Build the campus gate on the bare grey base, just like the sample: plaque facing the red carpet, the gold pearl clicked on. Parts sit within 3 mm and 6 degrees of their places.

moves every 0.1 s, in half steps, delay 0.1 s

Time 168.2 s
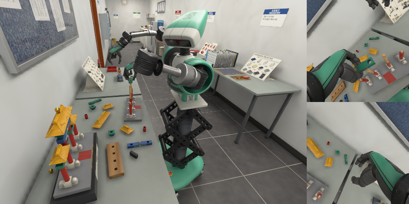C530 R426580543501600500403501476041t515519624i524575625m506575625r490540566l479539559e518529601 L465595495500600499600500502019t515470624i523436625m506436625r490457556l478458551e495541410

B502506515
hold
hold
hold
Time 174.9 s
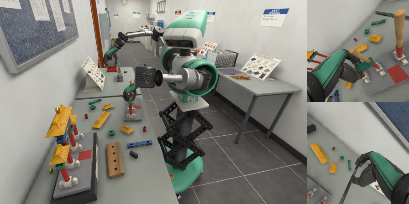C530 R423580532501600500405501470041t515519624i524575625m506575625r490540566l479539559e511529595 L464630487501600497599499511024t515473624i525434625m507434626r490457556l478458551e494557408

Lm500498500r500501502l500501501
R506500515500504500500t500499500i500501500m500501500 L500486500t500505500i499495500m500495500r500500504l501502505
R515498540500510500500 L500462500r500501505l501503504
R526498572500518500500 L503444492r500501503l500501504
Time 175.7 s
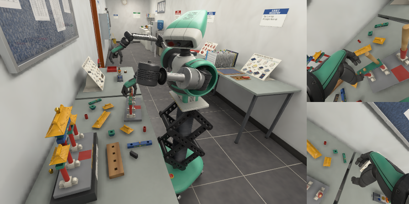C530 R430581551500600499401500487043t515518624i524576625m506576625r490540566l479539559e521543605 L465619482501600497599499511037t515479624i524428625m507427626r490460564l478460558e497552402

R512506550504514498500e529516511 L504484446l500500501e532490449
R507520547504514498500e536480504 L510490429r500499501e542494436
R495532540502514498500 L515490409500498500500e560496414
R474548519500518500500 L516492397l501501501e573500408
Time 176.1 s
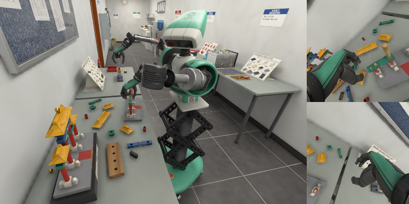C530 R432583560501600500400501496043t515518624i524576625m506576625r490540566l479539559e526550608 L465616471501600497599499511037t515479624i524428625m507427626r490460565l478460559e503550391

R452564494500520500500 L514496395e583508411
R440572479500524500500e403646485 L510494398500500500500e592512418
R435572472500526500500e396674462 L509496404e595514429
R436570464502526500500e404648442 L513496407e598518439
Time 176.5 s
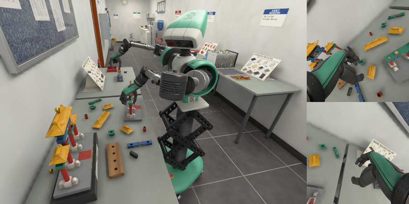C530 R423596560501600499401501512043t515518624i524576625m506576625r490540566l479539559e516564608 L468615447501600498599500511037t515479624i524428625m507427626r490459566l479461559e520551373

R434574458502526500500 L516494401500500500500e607522444
R431578454502528500500 L516494395
R427578453502528502500 L515492391
R425580455502528502500 L515494391
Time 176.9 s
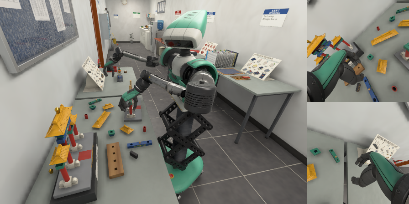C530 R409612552502600499405502530043t515518624i524576625m506576625r490540566l479539559e499589595 L471614427500600498599500511037t515479624i524428625m507427626r490459566l479461559e542556361

R425582457502528502500 L515494393
R425580457502530502500 L514494395502500500500
R425580457502530502500 L514494401
R427580457502528502500 L513494411
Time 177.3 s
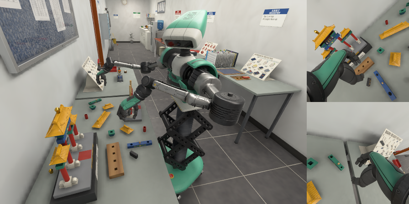C530 R394629544502600500413502549043t515518624i524576625m506576625r490540566l479539559e487598579 L473612405501600499599500511037t515479624i524428625m507427626r490459566l479461559e565564357

R432582462502528502500 L510496429
R441578467500526502500 L508496447
R455572475500520502500 L503496472
R468562482502514504500 L501498492
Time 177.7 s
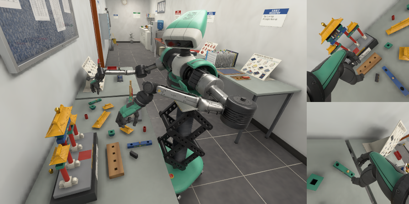C530 R381645537503600500423502564043t515518624i524576625m506576625r490540566l479539559e477601559 L475612392501600499599499511037t515479624i524428625m507427626r490459566l479461559e576568358

R483550492502508504500 L500500500
R492534497
R498516500
hold
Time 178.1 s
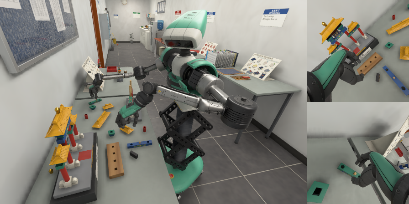C530 R378654535501600501426501568043t515518624i524576625m506576625r490540566l479539559e475601550 L475612391501600499599499511037t515479624i524428625m507427626r490459566l479461559e577568358

hold
R500500500
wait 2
R500510502
R502526504498502500500
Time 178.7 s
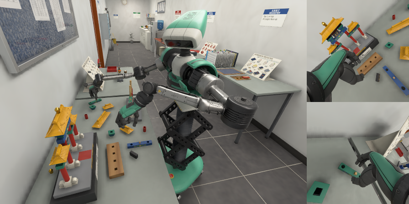C530 R378655535501600501426500567043t515518624i524576625m506576625r490540566l479539559e475601550 L475612391501600499599499511037t515479624i524428625m507427626r490459566l479461559e577568358

R502538504
R500538502t500501500i500499500m500499500
R500528500t501502500
R500520498t501508499i500497500m500497500r500500499l500500499
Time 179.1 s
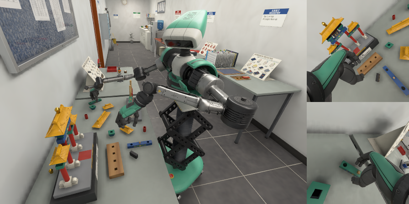C530 R378662535501600500427501568042t515518624i524575625m506575625r490540566l479539559e476602548 L475612391501600499599499511037t515479624i524428625m507427626r490459566l479461559e577568358

R502510500t500503500r499500500l500499500
R500504500t500505500i500497500m500498500r500500499
Rt500498500i500500501m500500501r500500501
Rt500499500i500499500m500499500
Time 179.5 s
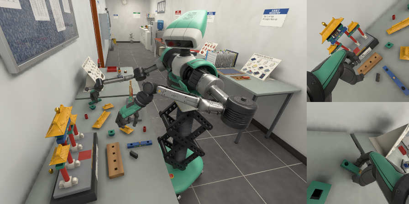C530 R378664536501600500427501568034t515524624i524572625m506573625r490540566l479539559e476603547 L475612391501600499599499511037t515479624i524428625m507427626r490459566l479461559e577568358

Rt500504500i500494500m500494500
Rt500511501i500488500m500488500
Rt500511500i500488500m500488500
Rt500504500i500493500m500494500
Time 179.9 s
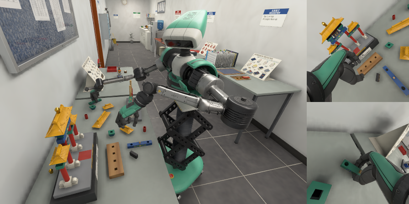C530 R378664535501600500427501568021t515528625i524565626m506565626r490540567l479539560e476603547 L475612391501600499599499511037t515479624i524428625m507427626r490459566l479461559e577568358

Rt500506498i499497499m500498499r500500499
Rt501514496i499495498m500496497r500500497l500501498
Rt502521493i498492497m500493496l501500497
Ri498491497m500492496r500500497l501501497
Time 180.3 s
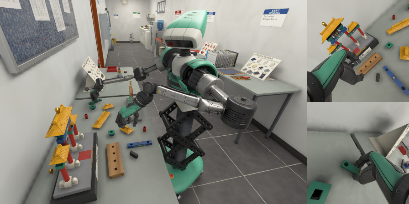C530 R378664535501600500427501568020t515529625i524563626m506564626r490540565l479539558e476603547 L475612391501600499599499511037t515479624i524428625m507427626r490459566l479461559e577568358

Rt502520494i498489496m499490496r500500497l501501497
Rt502519494m499489496r500500497
Rr500500497l500500498
hold
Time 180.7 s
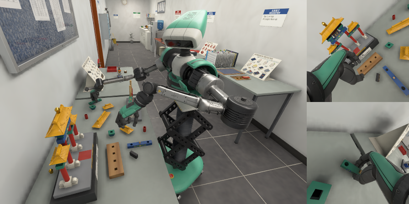C530 R378664535501600500427501568019t515530624i523563626m506563625r490540561l479540555e476603547 L475612391501600499599499511037t515479624i524428625m507427626r490459566l479461559e577568358

Rm500490496r500501497l500500498
R504478498
R510452497500498500500e503494529
R527428491500488500500r500501498l500501499e512498556
R548418482500476500500e523506575
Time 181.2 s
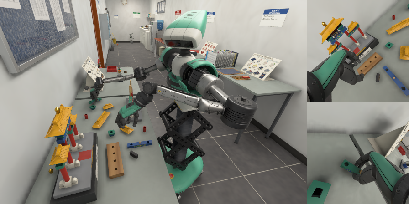C530 R378660535501600500427501568019t515530624i524563626m507563625r490541558l479540553e476603550 L475612391501600499599499511037t515479624i524428625m507427626r490459566l479461559e577568358

R569420476500466498500e532510584
R580422471500462498500m499490496r499501499l500501499
R584426470500462498500
R586426468500462498500
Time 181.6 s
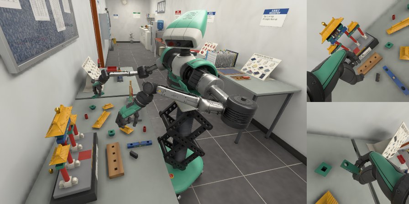C530 R390644531500600500414500551019t515530624i524563626m507563625r490542556l478541551e482604566 L475612391501600499599499511037t515479624i524428625m507427626r490459566l479461559e577568358

R586428468500462498500
R586426468498462498500
R586426468498462496500
R588426468500462496500
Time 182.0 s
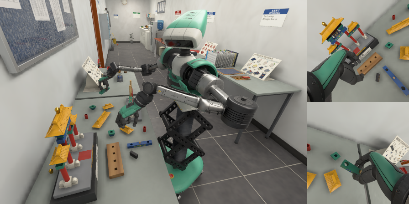C530 R408629524500600500404500527019t515530624i524563626m506563625r490542556l478542551e488602577 L475612391501600499599499511037t515479624i524428625m507427626r490459566l479461559e577568358

R586426468500462498500e510474531
R587428466500462498500e507474527
R586426468498462498500
R586426468498462498500
